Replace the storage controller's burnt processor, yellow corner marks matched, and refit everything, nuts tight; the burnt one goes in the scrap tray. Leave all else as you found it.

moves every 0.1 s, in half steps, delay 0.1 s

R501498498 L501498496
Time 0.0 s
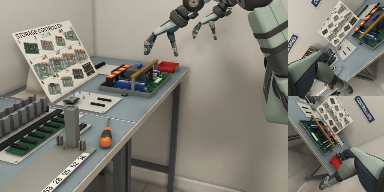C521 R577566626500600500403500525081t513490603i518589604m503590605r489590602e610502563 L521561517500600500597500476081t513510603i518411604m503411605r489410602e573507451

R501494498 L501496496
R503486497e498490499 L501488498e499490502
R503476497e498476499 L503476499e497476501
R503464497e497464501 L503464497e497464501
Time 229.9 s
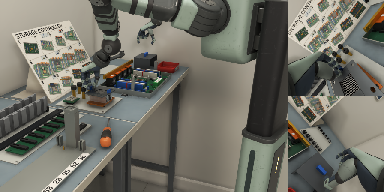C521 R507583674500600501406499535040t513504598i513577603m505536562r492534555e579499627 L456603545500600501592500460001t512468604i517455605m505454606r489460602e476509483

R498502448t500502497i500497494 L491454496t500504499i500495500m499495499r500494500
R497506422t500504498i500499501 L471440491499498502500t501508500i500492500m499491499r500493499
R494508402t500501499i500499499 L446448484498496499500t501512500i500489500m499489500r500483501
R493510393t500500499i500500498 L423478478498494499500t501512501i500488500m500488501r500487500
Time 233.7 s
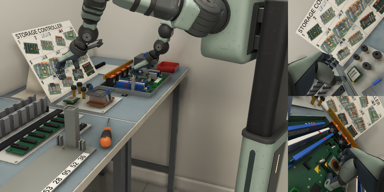C521 R502618606501600500406501534033t513508592i513571592m505536562r492534555e554505603 L436592540501600500594499465040t512487605i517434605m504434605r489434602e478506476

hold
Rt500504499i500495500
Rt500505500i500498500
Ri500501500
Rt500502499i500497499
Rt500503499i501495499m500500498r500500498
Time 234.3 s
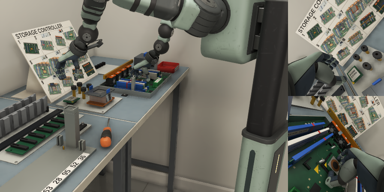C521 R502618606501600500406500534025t513514591i513566591m505536562r492534555e554505603 L436592540501600500594499465040t512487605i517434605m504434605r489434602e478506477

R502496501t500502499m500500497
R502490501t500504499i501494499r500500497
R503482499t500505499m500500497
R503476499i501493498m500500497r500500498
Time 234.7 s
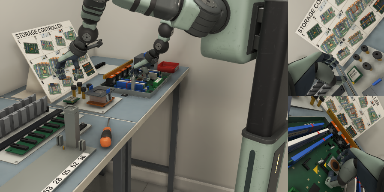C521 R502616607501600500406500534025t513513591i514565591m505536560r492534553e554504603 L436592540501600500594499465040t512487605i517434605m504434605r489434602e477506477

R503460499t501506499i501492498r500500498
R502438501t501507499m500500497r500500498
R505420504
R508410507500502500500t500509498i501491497m500500498r500500498
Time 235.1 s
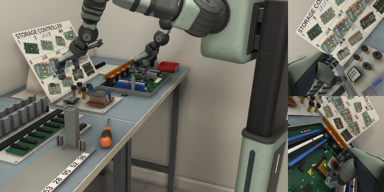C521 R502606607501600500406500534025t514513591i514565591m505537556r492534551e557497602 L436592540501600500594499465040t512487605i517434605m504434605r489434602e478506476

R518418526500510500500m500500498r500500498
R535440554500522500500
R550466577499530502500
R556486589499534502500m500501499r500501499
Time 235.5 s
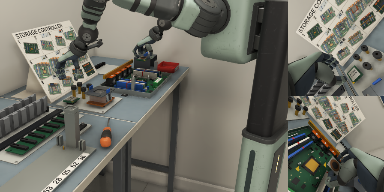C521 R507591615500600501411500545025t514513591i513565591m505537554r492534549e565483601 L436592540501600500594499465040t512487605i517434605m504434605r489434602e478506477

R557498592498534499500
R556500589500534500500
R556500589500536500500
R558502590501536498500r500501499
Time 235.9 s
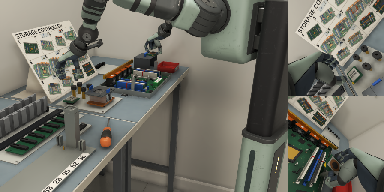C521 R519590635500600500425500567025t514513591i513565591m505537553r492535548e573481609 L436592540501600499594499465040t512487605i517434605m504434605r489434602e477506477

R558502590501536498500
R557500592502536501500
R556504589502534501500
R558510590500534500500
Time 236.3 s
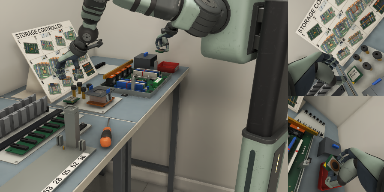C521 R530590655500600501446500584025t514513591i513565591m505537553r492536547e578483616 L436592540501600500594499465040t512487605i517434605m504434605r489434602e477506476

R547528573500528500500
R532556546502518501500
R517566523502510501500
R508554507
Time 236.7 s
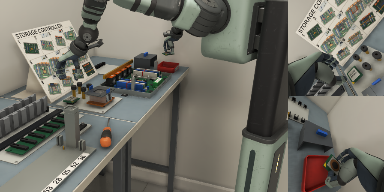C521 R539599669500600500462500593025t514513591i513565591m505537553r492536547e579490623 L436592540501600500594499465040t512487605i517434605m504434605r489434602e478506476

R503528499
R501508498
R501500498
hold
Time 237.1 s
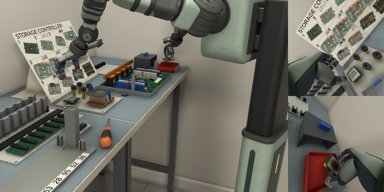C521 R539605670500600501463499593025t514513591i513565591m505537553r492536547e577496625 L436592540501600500594499465040t512487605i517434605m504434605r489434602e478506476

hold
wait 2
R503498497
hold
hold
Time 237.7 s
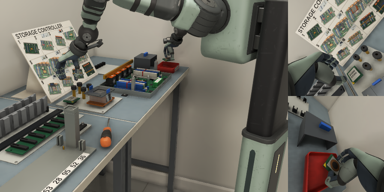C521 R539605670500600501463499593025t514513591i513565591m505537553r492536547e577497625 L436592540501600500594499465040t512487605i517434605m504434605r489434602e478506476

hold
R501508503495500507500
R501518503493498512500
R503528503
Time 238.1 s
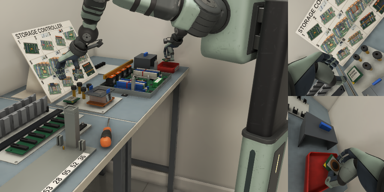C521 R538606670496600498463500593025t514513591i513565591m505537553r492536547e578497626 L436592540501600500594499465040t512487605i517434605m504434605r489434602e478506476

R504534501499500504500
R503534499
R503534499
R503526499
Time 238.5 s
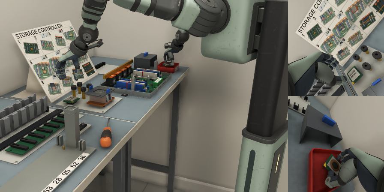C521 R539614670494600497462501593025t514513591i513565591m505537553r492536547e578503629 L436592540501600500594499465040t512487605i517434605m504434605r489434602e478506476

R503520499
R502516501
R503512499
R503506499
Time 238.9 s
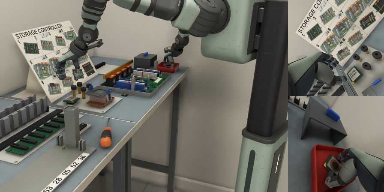C521 R538619670494600497462500593025t514513591i513565591m505537553r492536547e577508630 L436592540501600500594499465040t512487605i517434605m504434605r489434602e478506476

hold
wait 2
Li500499501m500501500
Lt500505501i499493502m500509496r500505498
Lt500514501i497485501m500522483r501519490
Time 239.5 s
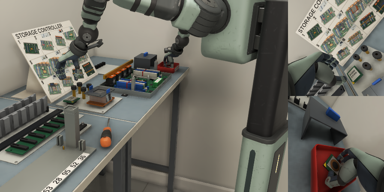C521 R538619670493600497462500593025t514513591i513565591m505537553r492536547e577508630 L436592540501600500594499465041t512487605i517433606m504435605r489434602e477506477

Lt500520499i496480498m501527466r502529473
Lt501518498i497484497m501519466r502527462
Lm501509476r502514464
Li499496499m500501489
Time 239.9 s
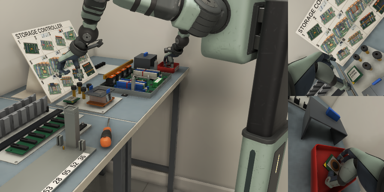C521 R538619670493600497462500593025t514513591i513565591m505537553r492536547e577508630 L436592540501600500594499465057t513507604i514413605m505462571r491465571e477506477

Lt500502499m500501494r500500492
Lr500500497
Rt500505499i501495499 Lt500493501i500503501
Rt501500500i500499500 Lt500491498i500506501
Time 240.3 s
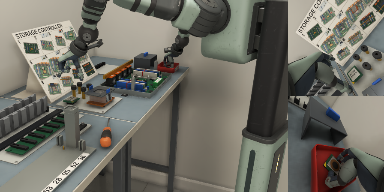C521 R538619670493600497462500593025t514513591i513565591m505537553r492536547e577508630 L436592540501600500594499465060t513510603i513412604m505464563r492466556e477506477

Rt500499500i500501500 Lt500488493i500509498
Lt500488489i500510493
Rt499498500i500502500 Lt500494493i500509490
Rt498498500 Lt500496494i500505491
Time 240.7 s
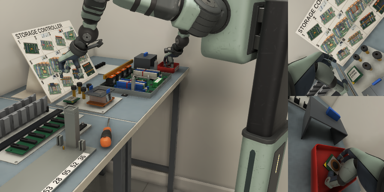C521 R538619670493600497462500593027t514512591i513566591m505537553r492536547e577508630 L436592540501600500594499465038t513495596i513425602m505464563r492466556e477506477

Rt500494503i499506502 Lt500498497i500503494
Rt500495503i499507503m500499504r500499504 Lt500496498i500501500
Rt501496502i499505503m500499506r500498505 Lt500490498i501508500m501500498r500500498
Rt501497501i500501501m500499506r500498507 Lt500499500i500501500m501500500r500499500
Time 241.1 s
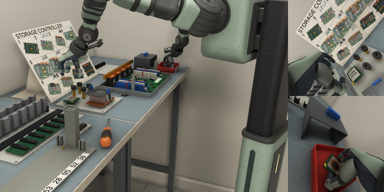C521 R538619670493600497462500593033t513509593i512572593m505537555r492535549e577508630 L436592540501600500594499465033t513491593i513428596m505464563r492466556e478506476

R503496499m500500505 L502506501t500496500i501506498m500500498r500500499
R503482499t501498500m500500504r500500503 L503520503t500493498i501509494m500500497r500500498
R503460499t499499500 L503540503t499502500i499497500m500500501r500500501
R503436499t499500500r500500501 L506558502t500505500i499494499m500500502r500500501e488534521
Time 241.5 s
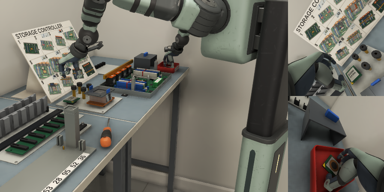C521 R538616670494600497462500593035t514506593i513572594m505536561r492534555e577507630 L436595540501600499594499465021t513485592i514438592m505464560r492466554e477506477

R503422499t499501500 L506560500e489534524
R501416498 L504546501e492526521
R496416500500496500500 L504526501t500502500e494518515
R484416503500486500500 L504510501e497510507
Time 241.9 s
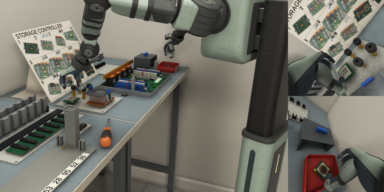C521 R538599670494600497462500593035t513507593i513572594m505536562r492534555e582494627 L437607541501600499594499465032t513491592i513429593m505464563r492466555e475512481

R464432506501470498500
R439456509501452496500
R423478512504442495500
R420488513503440497500
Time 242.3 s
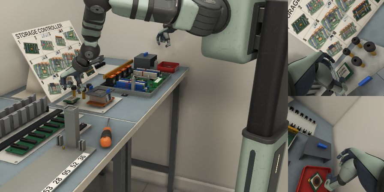C521 R528587671497600497438500579035t513507593i513572594m505536562r492534555e584487624 L437607541500600499594499465033t513492592i513429593m505464563r492466555e475514482

R424490510503440497500
R431490508505444498500
R444492507504454500500
R463494503502468501500
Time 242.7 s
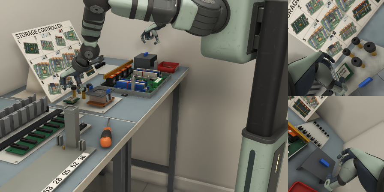C521 R511585674501600499411501545035t513507593i513572594m505536562r492534555e579495626 L437608541501600499594499465033t513492592i513429593m505464563r492466555e475514482

R480496501502482501500
hold
hold
hold
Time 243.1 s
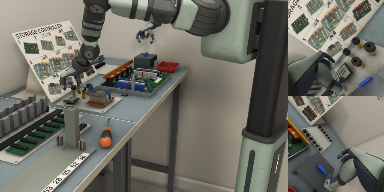C521 R507585674501600500406501534035t513507593i513572594m505536562r492534555e577500627 L437608541501600499594499465033t513492592i513429593m505464563r492466555e475514481

hold
L501508498
L501520498
L503530499
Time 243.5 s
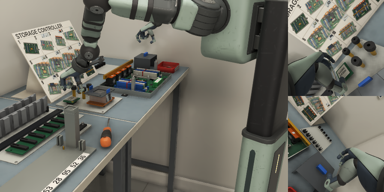C521 R507585674501600500406500535035t513507593i513572594m505536562r492534555e577500627 L437609541500600500594499465033t513492592i513429593m505464563r492466555e475514482

L503532499499500502500
L501528498
R503498499 L503518499
L503510499
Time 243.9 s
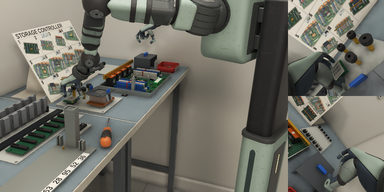C521 R507585674501600500406500535035t513507593i513572594m505536562r492534555e577500627 L436616541500600499594500465033t513492592i513429593m505464563r492466555e474517484

L503502499500500500500
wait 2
Lt500498499i500502499
Lt500495499i500505499
hold
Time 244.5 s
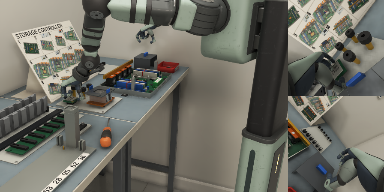C521 R507585674501600500406500535035t513507593i513572594m505536562r492534555e577500627 L436616541500600499594500465031t513491592i513430592m505464563r492466555e474518485

Lt500497499i500504500
Lt500497499i500505500
Lt500499499i500501499
Lt500496500i500503499m500500499r500500499
Lt500496500i500503499m500500497r500500498
L503498499i500504499
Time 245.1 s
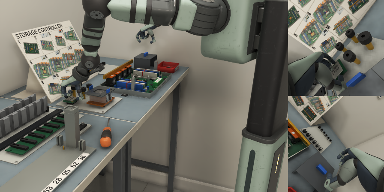C521 R507585674501600500406500535035t513507593i513572594m505536562r492534555e577500627 L436616541500600499594500465025t513487591i513435591m505464562r492466555e474518485

L503490499t501495499m500500497r500500497
L501480498i501505499m500500497
L500458500t501494499i501506499r500500498
L502436501t500493498i501507498m500500497r500500498
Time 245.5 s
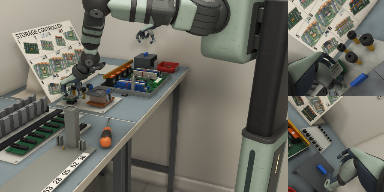C521 R507585674501600500406501535035t513507593i513572594m505536562r492534555e577500627 L436614541500600499594500465025t514487591i513435591m505464558r492466552e474517484

L506420502
L512412507t500492498i501508498m500500497r500500498
L536428530e508464514
L560452552e504472546
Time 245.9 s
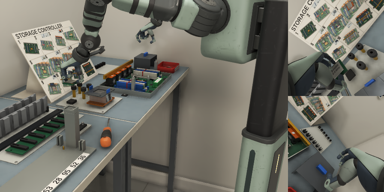C521 R507585674501600500406500535035t513507593i513572594m505536562r492534555e577500627 L438597542500600499594500465025t514486591i513435592m505463555r492466550e476508480

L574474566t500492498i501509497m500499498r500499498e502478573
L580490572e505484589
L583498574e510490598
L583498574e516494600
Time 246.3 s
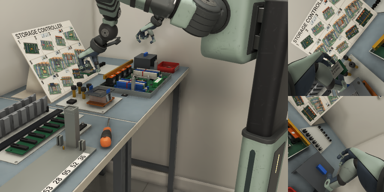C521 R507585674501600500406501535035t513507593i513572594m505536562r492534555e577500627 L454592557500600499594500465025t514486591i513435592m505463553r492465548e477503493

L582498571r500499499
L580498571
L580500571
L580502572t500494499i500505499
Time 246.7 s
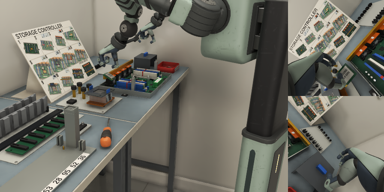C521 R507585674501600500406500535035t513507593i513572594m505536562r492534555e577500627 L471592574499600499594500465016t514481589i514442589m505462553r492464547e482501515

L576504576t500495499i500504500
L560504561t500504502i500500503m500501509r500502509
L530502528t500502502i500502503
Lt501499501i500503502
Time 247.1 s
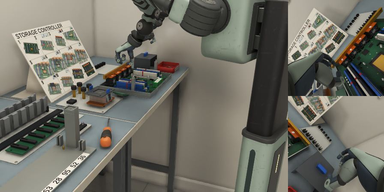C521 R507585675500600500406500535035t513507593i513572594m505536562r492534555e577500627 L485593588499600499594501465011t514478590i515445590m505464557r492466551e493502533

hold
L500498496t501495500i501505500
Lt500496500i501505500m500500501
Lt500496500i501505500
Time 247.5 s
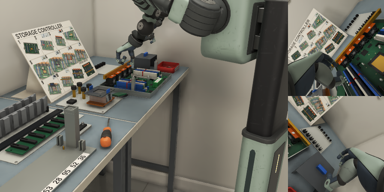C521 R507585674501600500406500535035t513507593i513572594m505536562r492534555e577500627 L485593588499600499594500465006t515475590i515449592m505464562r492466556e493503534

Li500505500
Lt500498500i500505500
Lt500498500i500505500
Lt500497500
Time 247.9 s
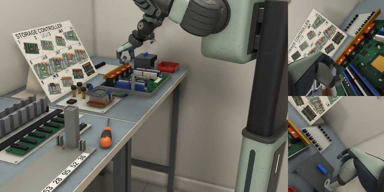C521 R507585674501600500406500535035t513507593i513572594m505536562r492534555e577500627 L485593588499600499594500465000t515472590i516455592m505464562r492466556e494503534

Lt500498501i500501501m500500501
Lt500506508i499489510m499501509
Lt500520514i499473515m498489529
Lt500535512i502460511m498464540
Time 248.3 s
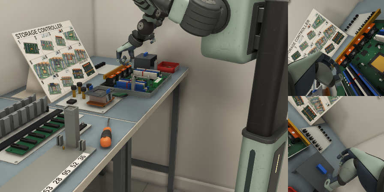C521 R507585674501600500406500535035t513507593i513572594m505536562r492534555e577500627 L485593588499600499594500465002t515473595i515452598m505465567r492466556e494503534

Lt499532506i502466503m500453533
Li505481498m501460516
Lt498511499i504491498
Lt499505499m501487500
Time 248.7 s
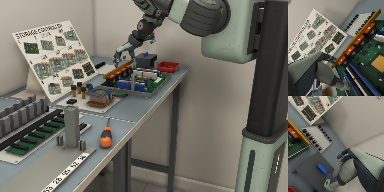C521 R507585674501600500406500535035t513507593i513572594m505536562r492534555e577500627 L485593588499600499594500465077t514506604i518414605m504420606r492466556e494503534

Lt499503499
hold
L500500489500504500500t500496501i500505501m500505499
L494498476500512500500t500492501i500509501m500510499
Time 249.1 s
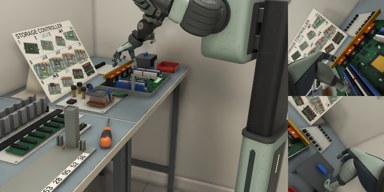C521 R507585674501600500406500535035t513507593i513572594m505536562r492534555e577500627 L485593588499600499594500465081t513510603i520411604m505410606r492466556e494503534

L486498456502526501500t500491501i500512501m500511500
L478496432503540499500i500505500m500505500
L472502415501548496500t500495500i500504500m500505500
L470512408498554493500t500499500i500499500m501500500
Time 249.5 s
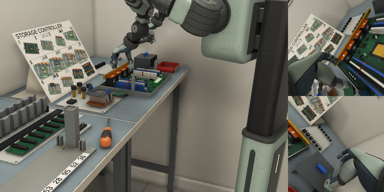C521 R507585675500600500406500535035t513507593i513572594m505536562r492534555e577500627 L482593577500600500583500444067t513501605i520422605m505421605r492466556e486500522

L477532425494544487500t500495501i500503500m500503500r500500499e455538368
L484558458490526481500t500499500i500501500m500501500r500500499
L491566484487512478500t500497500i500501500
L496550499489504483500t500492500i500503500m500504500r500500499
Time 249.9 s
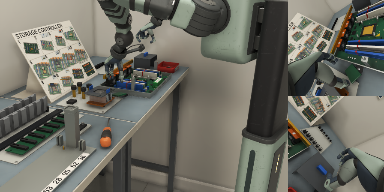C521 R507584674501600501406500535035t513507593i513572594m505536562r492534555e577500627 L477602564511599493565488425061t513498605i520424605m505423605r492466555e476506496

L502528501493502491500t500486500i500506501m500507500r500500497
L503510497t499500500i500501500m500501500r500500501
Lt500505500m500498500
hold
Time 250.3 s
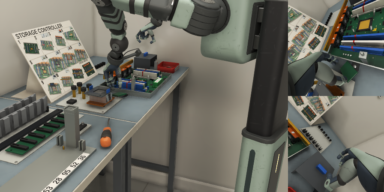C521 R507585674501600500406500535035t513507593i513572594m505536562r492534555e577500627 L477608564517598488562480424051t513490605i520427606m505427605r492466554e476510498

hold
Li500499500
hold
L500500500
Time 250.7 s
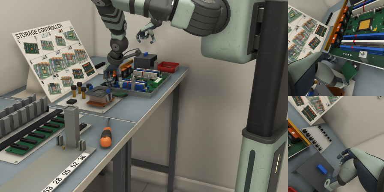C521 R507585674501600500406500535035t513507593i513572594m505536562r492534555e577500627 L477608564517598489563480424059t513496605i520425606m505425605r492466556e476510498

hold
hold
hold
L504508500501498503500
L509518499500498504500
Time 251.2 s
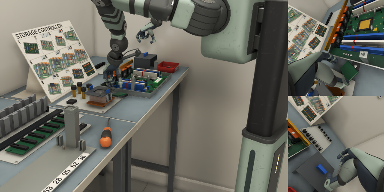C521 R507585674501600500406500535035t513507593i513572594m505536562r492534555e577500627 L477608564517598489563480424059t513496605i520424606m505425605r492466556e476510498

L514528497498500506500
L514532497498500506500
L510526497
L505518498
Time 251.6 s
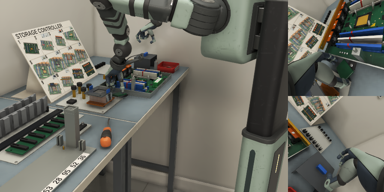C521 R507585674501600500406500535035t513507593i513572594m505536562r492534555e577500627 L479614564513598488564482425059t513496605i520424606m505425605r492466556e476513502

L503508497
hold
hold
hold
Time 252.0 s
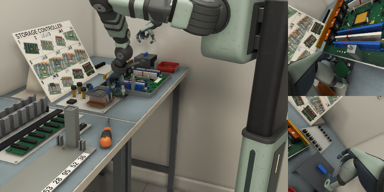C521 R507585674501600500406500535035t513507593i513572594m505536562r492534555e577500627 L479616563513598488564483425059t513496605i520424606m505424605r492466556e475515503

L503502499500500500500t500499499i500502499m500504500
Lt500498499i500504499m500505500
Lt500497500i500504500
L501500496t500495500i500506500m500505500
Lt500494500i500506500m500505500
